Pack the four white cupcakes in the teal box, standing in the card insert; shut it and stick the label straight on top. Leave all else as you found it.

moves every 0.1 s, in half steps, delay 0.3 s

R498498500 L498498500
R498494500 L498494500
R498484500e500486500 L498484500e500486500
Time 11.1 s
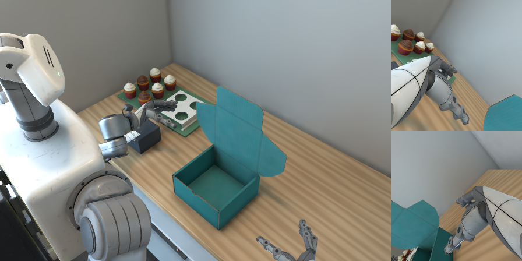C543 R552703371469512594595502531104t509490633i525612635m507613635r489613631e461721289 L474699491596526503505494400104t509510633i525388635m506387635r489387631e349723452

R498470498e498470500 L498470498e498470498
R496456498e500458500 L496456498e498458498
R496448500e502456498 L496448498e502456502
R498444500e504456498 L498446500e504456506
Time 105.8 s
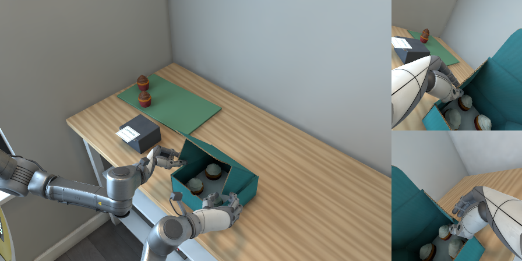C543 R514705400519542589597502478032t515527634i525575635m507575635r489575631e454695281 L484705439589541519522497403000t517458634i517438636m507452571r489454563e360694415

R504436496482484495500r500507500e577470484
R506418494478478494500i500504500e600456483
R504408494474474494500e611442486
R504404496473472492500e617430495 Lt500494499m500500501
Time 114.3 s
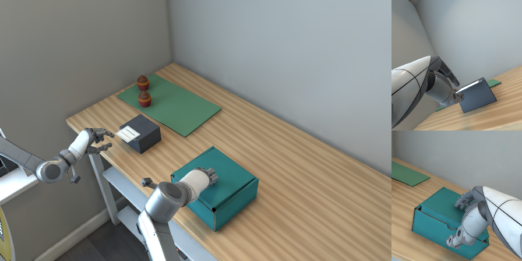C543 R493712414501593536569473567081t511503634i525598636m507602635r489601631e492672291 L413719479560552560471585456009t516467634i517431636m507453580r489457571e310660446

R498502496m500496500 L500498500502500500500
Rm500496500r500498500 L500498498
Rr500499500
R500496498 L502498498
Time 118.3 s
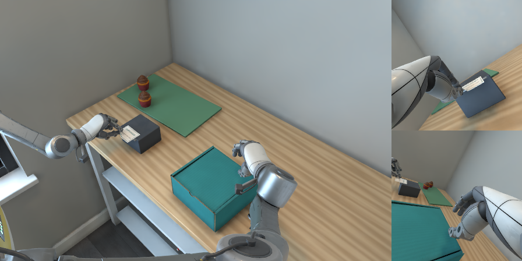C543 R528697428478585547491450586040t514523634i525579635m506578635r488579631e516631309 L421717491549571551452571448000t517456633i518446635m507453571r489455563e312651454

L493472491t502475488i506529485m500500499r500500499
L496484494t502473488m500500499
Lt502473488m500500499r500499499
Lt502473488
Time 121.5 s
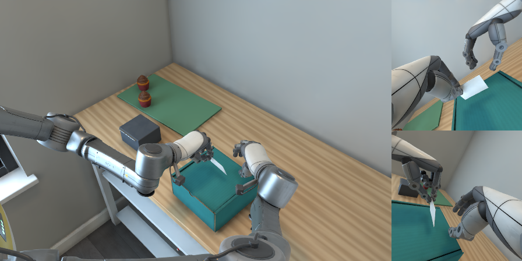C543 R528697427478585547491450586040t514523634i525579635m506578635r488579631e516631309 L506696435539585536437553443000t518456634i518446635m507452568r489453561e390674441

Lt501474488
Lt501474488
L496498502t501474488
Lt501474488
Lt501474488
Lt501474488
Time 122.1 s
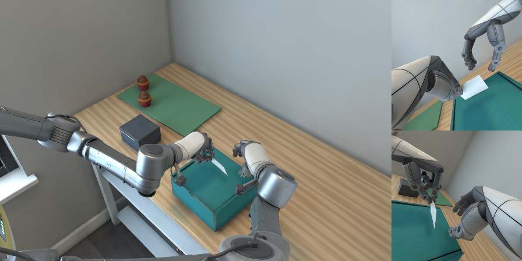C543 R528697427478585547491450586040t514523634i525579635m506578635r488579631e516631309 L506697435539585536437553443000t518456634i518446635m507452568r489453561e390674440

Lt501474488
Lt501474488
L500504500498498500500t501474488
L500510500498496500500t501474488
L502518500496494500500t501474488
L502522500496492500500t501474488
R494500500 L498524498t501474488
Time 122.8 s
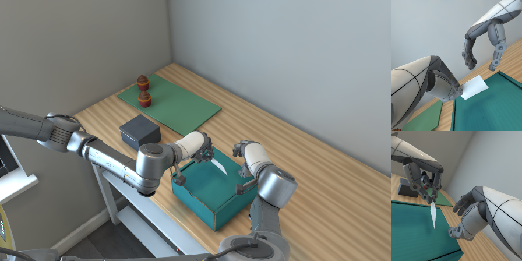C543 R528697428478585547491450586040t514523634i525579635m506578635r488579631e516631309 L506697436539585535438553442000t518456634i518446635m507452568r489453561e390674440

R486502505 L490522493t501474488
R471506512 L485520489t501474488
R456512519500502500500 L483520487t501474488e494506496
R448518522 L485520487t501474488e494504496
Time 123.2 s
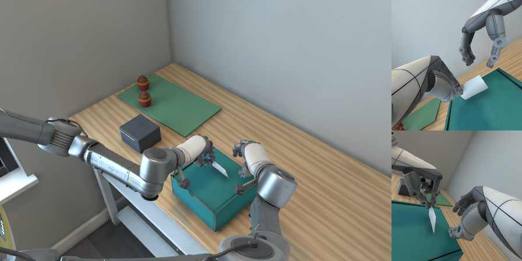C543 R528697428478585547491450586040t514523634i525579635m506578635r488579631e516631309 L506702436537586535440551438000t518456634i518446635m507452568r489453561e391676437

R444520526500502500500 L487520489t501474488e494506494
R450518522 L489520489t501474488e496506494
R459518517500502500500 L490518493t500474488
R467518510 L494512496t500474488
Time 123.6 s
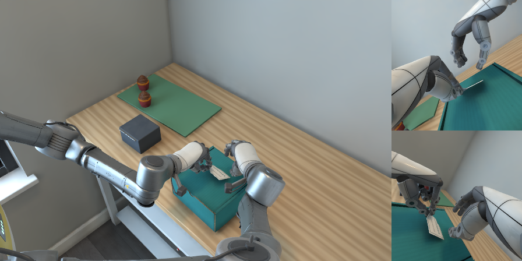C543 R521700431478585547492450586040t514523634i525579635m506578635r488579631e514635310 L504706433537586535440551438000t518456634i518446635m507452568r489453561e389678436

R472522504 Lt500474488
R482520501 Lt500474488
R488518499 Lt500474488
R494514500 Lt500474488
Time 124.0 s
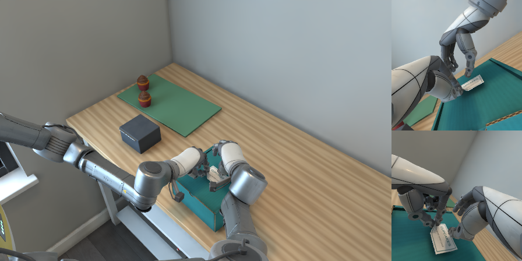C543 R512704435478586547493451587040t514523634i525579635m506578635r488579631e511641311 L502710432537586535440551438000t518456634i518446635m507452568r489453561e387679435

R496512500 Lt500474488
R496510498 Lt500474488
Lt500474488
Rt499495501 Lt500474488
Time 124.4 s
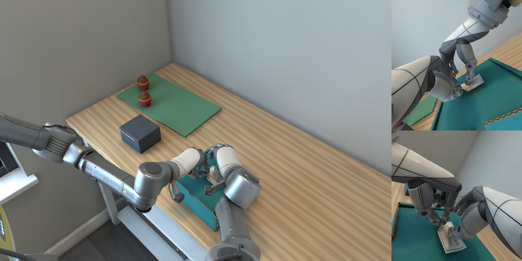C543 R510708436478585547493450587038t514524634i525579635m506578635r488579631e509644312 L502711432537586535440551438000t518456634i518446635m507452568r489453561e387679435

Rt499494501 Lt500474488
Rt499493501 Lt500475488i505528485
R500504500502502498500t499492501 Lt500488495i503514494
R504504502502504498500t498491501 L498494500t500501500i499500500
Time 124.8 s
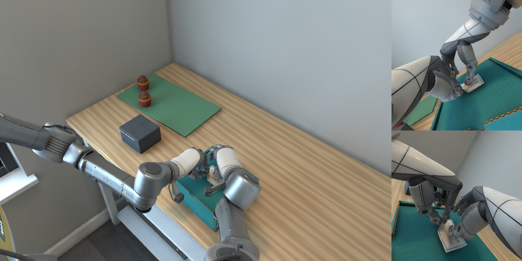C543 R509709436478586547493451587035t515527633i525579635m506578635r488579631e509645312 L502711432537586535440551438000t517456634i518446635m507452568r489453561e387679435

R510502503500510500500 L498492498i499500500
R516502501500516500500t498490501 L498492500t500501500i497499500
R520502496500520500500t498490501 L498494500498500500500
R527502490500524500500t498490501 L496494498496500504500t500501500i499498500
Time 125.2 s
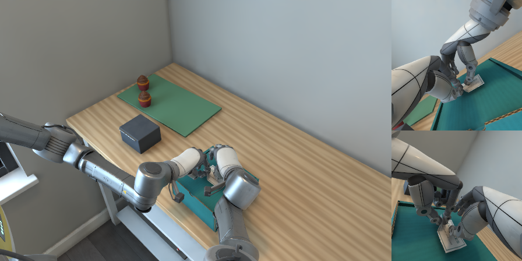C543 R510709436480585548494450586036t515526633i525579635m506578635r488579631e509646312 L502710432537586535440551438000t517457634i522446636m507452568r489453561e387679435

R529502486500526500500 L496496496493500510500t499504500i498493500m500500501r500501501
R525502486500524498500 L496498498489500513500t499508500i498488499m500501506r500502505
R519504487500520498500 L496498498485500517500t499509500i498488499r500503507
R513504491502514498500 L496498500480500521500t499509500i499494500m500501507r500502507
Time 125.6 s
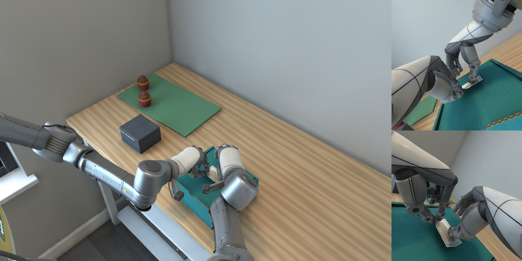C543 R514709436485586550506451587039t514524634i525579635m506578635r488579631e507651308 L502709432537587534440550438000t517460634i519445635m507452568r489453561e387679435

R506504494t499491501 L498498500480500523500m499499504r500501505e523484508
R502504496500504500500 L500500502480500523500m499499504r500500503
L500502502480500523500i500501500m500500502r500500502
Rt499493501 L500500502478500522500t500501501i500501500m500500502
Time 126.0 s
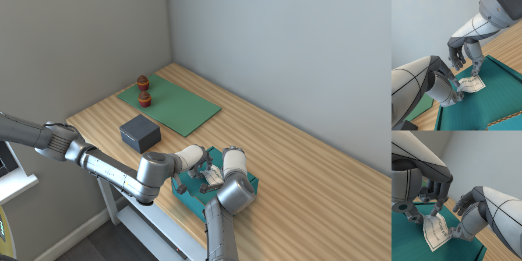C543 R519709434493585551518450585040t514523634i525579635m506578635r488579631e503658303 L501710431526593524435536433008t516467634i517433635m507453574r489456568e389678435

L500500502480500523500m500500502
L502500502480500523500t500499500i501503499m500501502
L502498502480500523500t501489497i502511496m500501499r500500498
Rt499493500 L500498500480500521500t502481494i503518493m500500496r500500497
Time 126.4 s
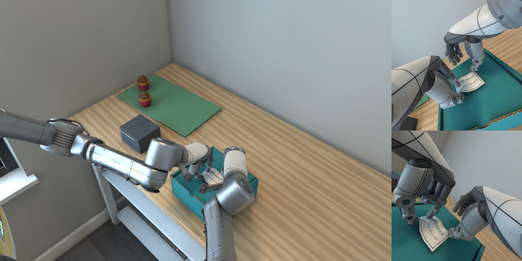C543 R519708434494586551519450585041t514522634i525579635m506578635r488579631e503659303 L501711431513598512431517430010t515469634i517434635m507452578r489456571e394675436

R498506500t499494500 L498496498485500517500t501482494i502516494m500500496r500500497
L496496500489500513500t500489496m500500497r500500497e520484505
L496496500493500508500t500491497m500500497r500500497
Lt500492498i502508497m500500497r500500497
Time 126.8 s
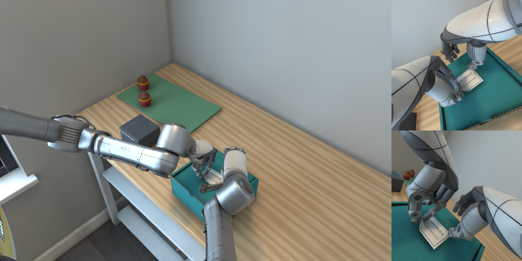C543 R519708434494586551519450585041t514522635i525579635m506578635r488579631e503659303 L501711431495600495430493429000t517460632i519445632m507453578r489456569e400672437

Lt499495498i501506498m500500497r500499497
Rt499494501 Lt499497499i501504499m500500497r500499497
Lt499501500i500501500m500500497r500499497
R498500498 Lt499493498i501509497m500499498r500499498
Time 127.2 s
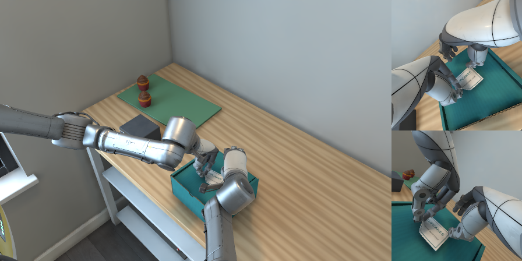C543 R519708434493586551519451585040t514522634i525579635m506578635r488579631e503659303 L501711430488599490431484429000t517458632i518445632m507453573r489456565e402670437

R498490498 Lt501483493i503518491r500499499
R504478494500494498500 L498498500502500498500t502480492i504519490m500499499r500499499
R511464489502486498500t500498500 L498496500504500496500t502478491i504520490m500500499
R520460479502478500500t501504499 L498494498509502491500t501479491m500500498
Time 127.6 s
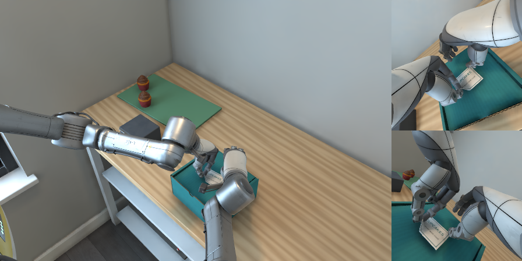C543 R519708434494586551519451585041t514522634i525579635m506578635r488579631e503659303 L500711430488599490431484429000t517459632i519445633m507452570r489455562e402670437

R524466472500472502500t501506499 L500494498515502485500t501479491i504520489
R528470472498470500500 L500492500520502479500t501478491i504521489
R526474476500474500500 L500490502524502474500t501478491
R517480481500480502500 L500490502526504472500t501478491r500499499
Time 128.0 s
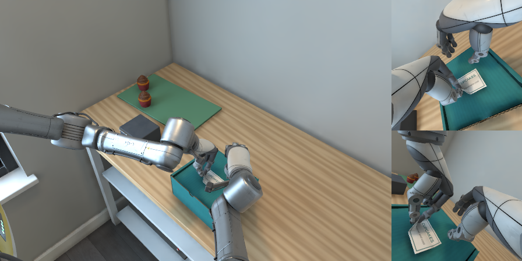C543 R521703432490585551511450586044t513518635i525579635m506578635r488579631e509649302 L501710431491599493430489429000t517458632i519447633m507452569r489454561e401670437

R509486487498486500500 L500488504526504470500t502478490i504522488
R505490492498492500500 L504484506526502470500t502478490e478508504
L506482506526502470500t501478490e482504505
L507480509524502472500t501478490e486504505
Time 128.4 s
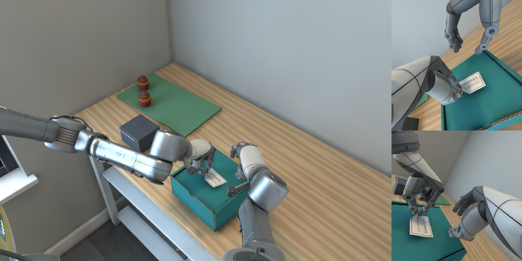C543 R526698427480585549496450586040t514523634i525579635m506578635r488579631e516633305 L502709432508599509429513431000t517457632i519447633m507452568r489454561e396674437

R496500500 L507480509522502474500t501478490e488504503
L505478508520502479500t501478490
L502472506513502487500t501478490
L498470502507502492500t501478490
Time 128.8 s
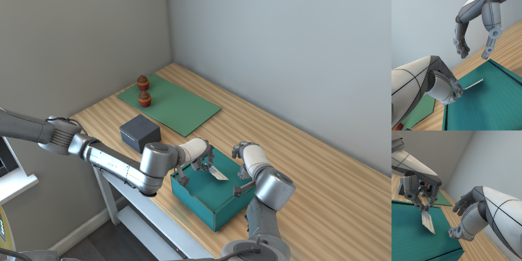C543 R527697426479585547492450586040t514523634i525579635m506578635r488579631e517630306 L504705434529592527433539437000t517458632i519447633m507452568r489453560e391675438

L496470500t501478490
L496480500t501478490
Lt501478490
Lt501478490
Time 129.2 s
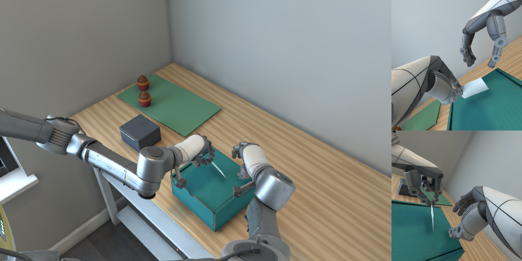C543 R527697426479585547492450586040t514523634i525579635m506578635r488579631e517630306 L506699435539585535437552442000t517458632i519447633m507452568r489453560e389675439

L498498500t501478490
Lt501478490
Lt501478491
Lt501478491
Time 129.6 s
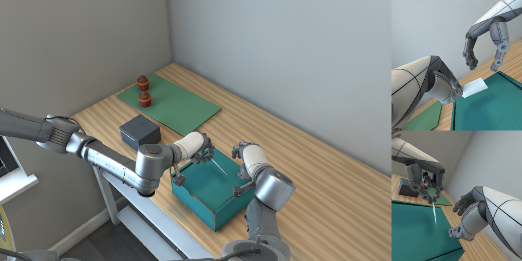C543 R527697426479585547492450586040t514523634i525579635m506578635r488579631e517631306 L505697435539585536438553442000t517458632i519447633m507452568r489453560e389675440

R496498500 Lt501478491
R496498502 Lt501478490
Lt501478490
Lt501478490
Lt501478491
R496498498 Lt501478491
L496502498500496498500t501478491
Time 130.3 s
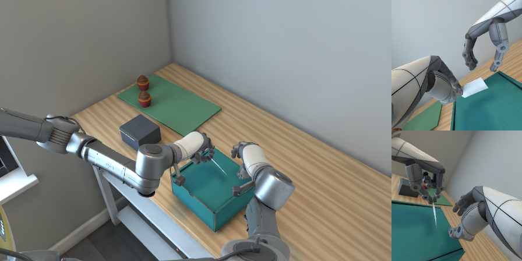C543 R527697426479585547492450586040t514523634i525579635m506578635r488579631e517631306 L505697436539585536438553442000t517457633i519447633m507452568r489453560e389675440

L496506498498494496500t501478490
L496512496496490494500t501478490
L496516494497486492500t501478490
L494518494498488494500t501478490
R496498500 L494518496498492496500t501478490
R490502503 L492518495t501479490e502502494
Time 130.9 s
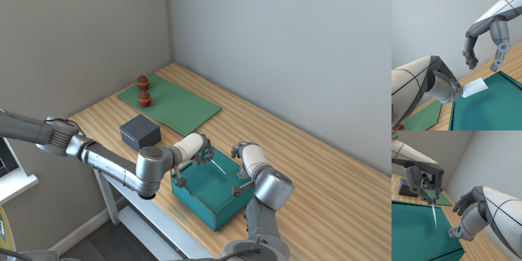C543 R527697426479585547492450586040t514523634i525579635m506578635r488579631e517631306 L505698435540584536441553439000t517457633i519447633m507452568r489453560e389676438

R479506510 L490518493t501479490
R467510518 L487520491t501478490
R456514525 L485522489t501478491
R448516530 L487522489t501478491
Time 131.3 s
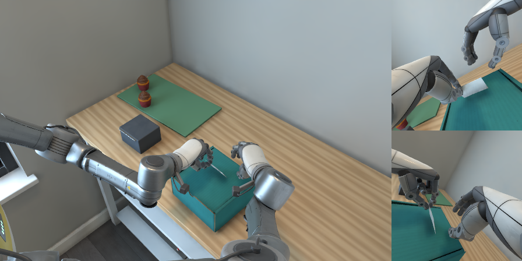C543 R526698427479585547493450586040t514523634i525579635m506578635r488579631e517631306 L504703434540584537447554435000t517457633i519447633m507452568r489453560e390679434

R448518530 L489520491t501478491
R454518523 L492516493t501478490
R463518515 L494514494t501478490
R471520508 L496508496t501478490
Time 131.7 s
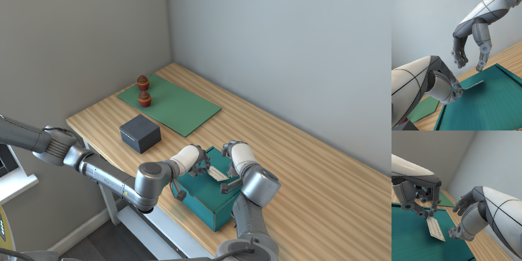C543 R518701432478585547492450586040t514523634i525579635m506578635r488579631e514635309 L502707432540584538447554435000t517458633i519447633m507452568r489453560e388680432

R478522502 Lt501478490
R486518501 Lt501478490
R490516499 Lt501478490
R494512498 Lt501478490
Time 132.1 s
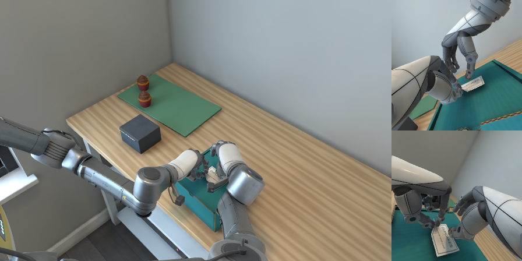C543 R511705435479586547492451587040t514523634i525579635m506578635r488579631e511641312 L501710431540584538447554435000t517458633i519447633m507452568r489453560e387682431

R498510498 Lt501478490
R498508498 Lt501478490i504522487
Rt499496501 Lt501478490
Rt499494501 Lt501478490
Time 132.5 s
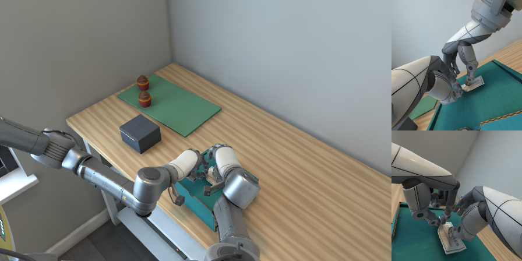C543 R509709436479585547492450586038t514525634i525579635m506578635r488579631e510644312 L501710431540584537447554435000t517458633i519447633m507452568r489453560e387682431

R498504500t499493501 Lt501478491
Rt499492501 Lt501484494i503516492
Rt498491502 Lt500495498i501505498
Lt500500499i501500500
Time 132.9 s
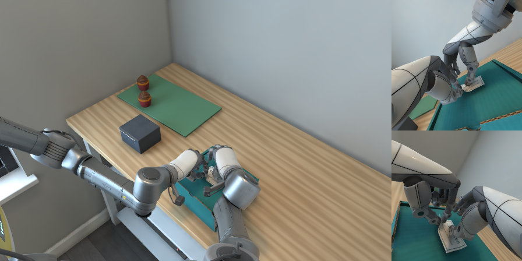C543 R509709436479586547492450587035t515527633i525579635m506578635r488579631e509644312 L501711431540584538447554435000t517458633i519447633m507452568r489453560e387682431

Rt498490502 Lt500501500i500499500
Rt498489501 Li500499500
Lt500500499i500498500
Rt498488501 Lt500502499i500496500
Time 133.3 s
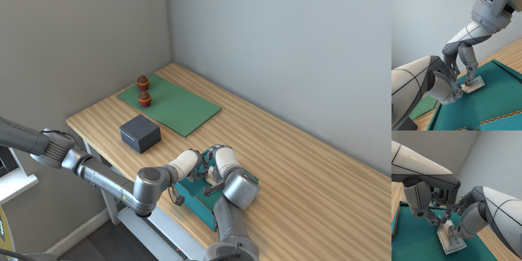C543 R509709436478586547492450587036t515527634i525579635m506578635r488579631e509644312 L501711431540584538447554435000t517459633i519447633m507452568r489453560e387682431

Rt498488501 Lt499505500i498491501m500500502r500502504
Rt498487501 Lt499506501i498490502m500501508r500503507
Lt499506501i498492502m500500506r500503507
Rt498486501 Lt499505501i499495501m500503506r500501506
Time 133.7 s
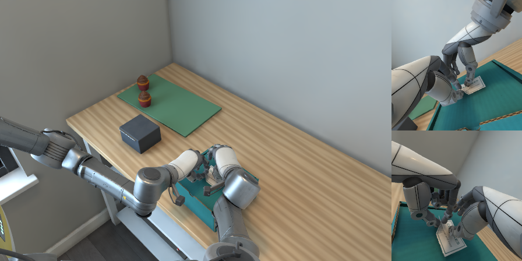C543 R509709436478586547492450587037t515526634i525579635m506578635r488579631e509644312 L501711431540584537447554435000t517462633i519445633m507452568r489453560e387682431

L498496500t499505501m500502504r500500504
Rt498485500 L498496502t499505501i499498500m500500505r500500503
L498496502t499505501
Rt497485500 L498496500t499504501
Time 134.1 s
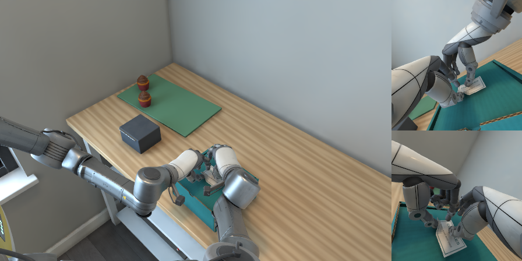C543 R509709436478585547492450586037t514525634i525579635m506578635r488579631e509644312 L501710431540584538447555435007t516466633i517434635m507453575r489456568e387682431

Rt497485501 L498496500
Rt497484501
Lt500502501
hold
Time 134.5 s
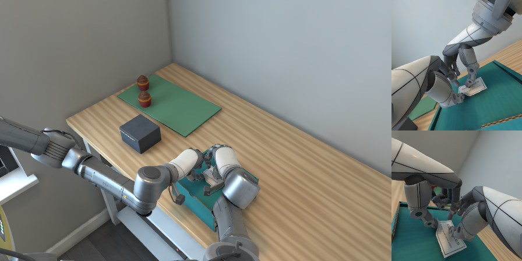C543 R509709436478585547492450586038t514524633i525579635m506578635r488579631e509644313 L501710431540584537447555435011t515469634i516432635m507453579r489456571e387681431

R500506496500502500500 Lt500501500
R504504496500504500500t497484501 Lt500501500
R508504497500508500500 L498496498t500500499
R516504499500512500500 L498496498498500502500t500499500
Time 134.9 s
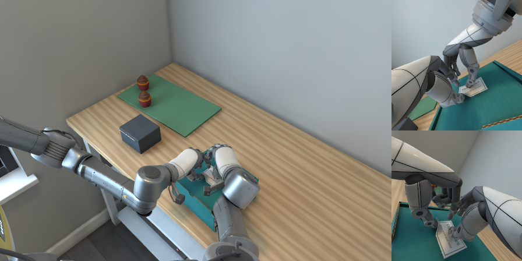C543 R509709436478585547492450586039t514524633i525579635m506578635r488579631e509644313 L501709431540584537447555435011t515470635i516432635m507453579r489456571e387681431

R522504498500516498500 L500494500496500504500
R527504494500522498500t498487501 L500496502493500508500
R527506488500526498500t498488501 L500496502489500513500t500499500e514492507
R525506486500526500500t498489501 L500498500485500517500
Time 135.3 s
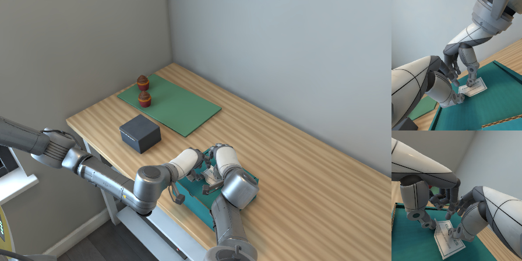C543 R510709436480585548497450587041t514521634i525579635m506578635r488579631e509646311 L501709431540584537447554434011t515470634i516432635m507453579r489456571e387681431

R523506486500524500500t498490501 L500498502482500521500
R517506489502516498500t498490501 L500500502478500522500t500499499
R513508493502510498500t499491501 L500500502478500524500
R506508494t499492500 L500502504478500524500t500499500e527482508
